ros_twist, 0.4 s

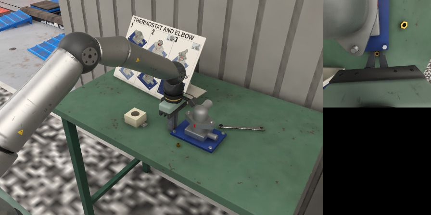R 685 -83 15, 0 0 -100, -100 0 0, 12. Base. Camera -43 -569 704, 66 49 -57, 59 -81 0

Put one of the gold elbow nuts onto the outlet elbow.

twist: {linear: {x: 0.000, y: 0.000, z: 0.044}, angular: {x: 0.00, y: 0.00, z: 0.02}}
gripper: {position: 0.007}
cmd_vel: {linear: {x: 0.000, y: 0.000}, angular: {z: 0.000}}
